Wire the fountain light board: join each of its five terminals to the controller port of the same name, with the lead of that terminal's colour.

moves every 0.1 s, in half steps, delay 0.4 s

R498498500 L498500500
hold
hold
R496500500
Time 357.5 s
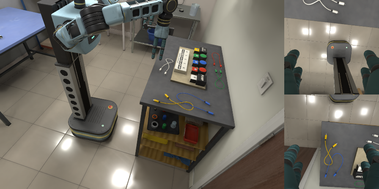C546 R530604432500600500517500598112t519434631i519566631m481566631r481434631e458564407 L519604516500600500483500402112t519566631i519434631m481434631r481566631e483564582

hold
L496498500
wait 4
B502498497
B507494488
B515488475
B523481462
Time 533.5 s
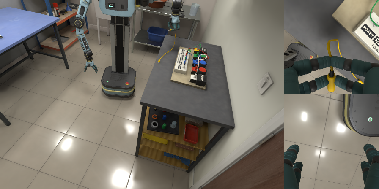C546 R380791613500600500600500495112t519434631i519566631m481566631r481434631e366662628 L581644588513599505536500407000t519504607i519494607m481489607r481511608e576585662

L535502482492558442500
L533504482488552443500
L531506482484548443500
L527508482482542447500
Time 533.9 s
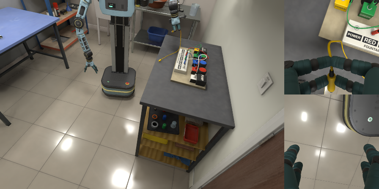C546 R380791613500600500600500495112t519434631i519566631m481566631r481434631e366662628 L589645585539592499498500400000t519504607i519494607m481489607r481511608e576584661

L525510484480536449500e486468503
L523510484479530455500e492476495
L523512484477526458500
L523514482475518458500
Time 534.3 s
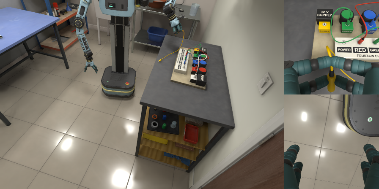C546 R380791613500600500600500495112t519434631i519566631m481566631r481434631e367662628 L595646581563574479468500405000t519504607i519494607m481489607r481511608e574581664

L527520482475510454500
L533526478470504450500
L536534471468502446500
L540546467468502448500
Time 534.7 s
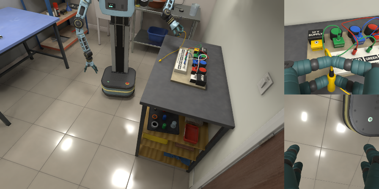C546 R380791613500600500600500495112t519434631i519566631m481566631r481434631e366662628 L600647578575552460452500412000t519504607i519494607m481489607r481511608e573577664

L540554467473502456500
L532552474482502471500
L523540480
L511524491
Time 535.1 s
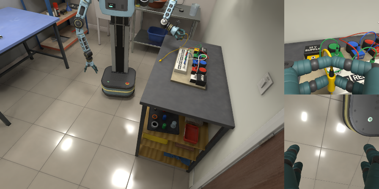C546 R380791613500600500600500495112t519434631i519566631m481566631r481434631e366662628 L606651574585522451450500413000t519504607i519494607m481489607r481511608e578584655

L504510498500500498500
hold
L500498502
hold
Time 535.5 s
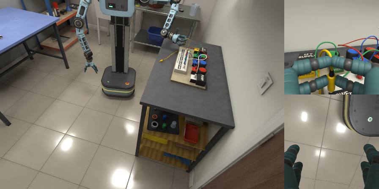C546 R380791613500600500600500495112t519434631i519566631m481566631r481434631e366662628 L612659569586503449449500414000t519504607i519494607m481489607r481511608e582597643

hold
hold
hold
hold
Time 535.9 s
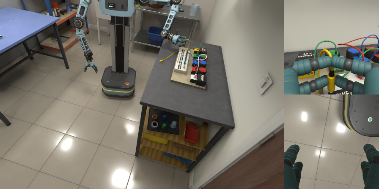C546 R380791613500600500600500495112t519434631i519566631m481566631r481434631e366662628 L612660569586503449449500414000t519504607i519494607m481489607r481511608e582598641

hold
hold
hold
hold
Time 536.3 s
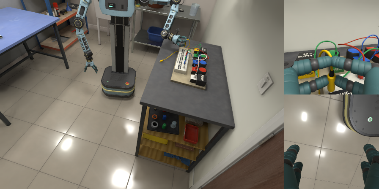C546 R380791613500600500600500495112t519434631i519566631m481566631r481434631e366662628 L613660569586503449449500414000t519504607i519494607m481489607r481511608e582598642

hold
hold
hold
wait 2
L502506494
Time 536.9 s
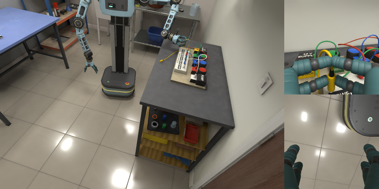C546 R380791613500600500600500495112t519434631i519566631m481566631r481434631e366662628 L613660569586503449449500414000t519504607i519494607m481489607r481511608e582598642

L505516486
L510522477
L516522475
L521516479
L525510482
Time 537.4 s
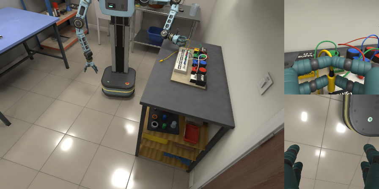C546 R380791613500600500600500495112t519434631i519566631m481566631r481434631e366662628 L613660569586503449449500414000t519504607i519494607m481489607r481511608e582598641

L529504488
L533502490
L535500491
L533498492
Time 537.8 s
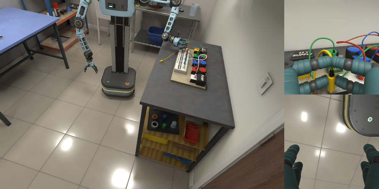C546 R380791613500600500600500495112t519434631i519566631m481566631r481434631e366662628 L615664564586503449449500414000t519504607i519494607m481489607r481511608e582602638

L528496492
L518496495
L500492496
L484486497
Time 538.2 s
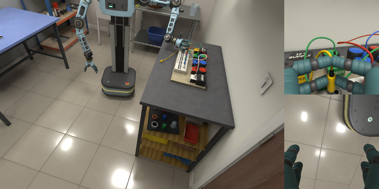C546 R380791613500600500600500495112t519434631i519566631m481566631r481434631e366662628 L621665562586503449449500414000t519504607i519494607m481489607r481511608e582603637

L468482496
L462482499
L470488500
hold
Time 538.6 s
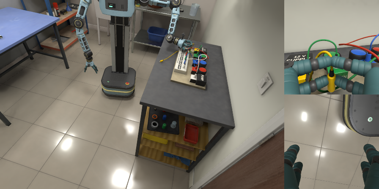C546 R380791613500600500600500495112t519434631i519566631m481566631r481434631e366662628 L625665561586503449449500414000t519504607i519494607m481489607r481511608e582603637

hold
Li500516485
hold
hold
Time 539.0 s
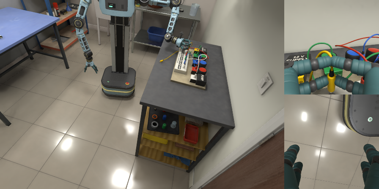C546 R380791613500600500600500495112t519434631i519566631m481566631r481434631e366662628 L620662560586503449449500414000t519504607i519494607m481489607r481511608e582603637

L496504504
L494508504
L496512504
L498512502
L500510502
L500510502
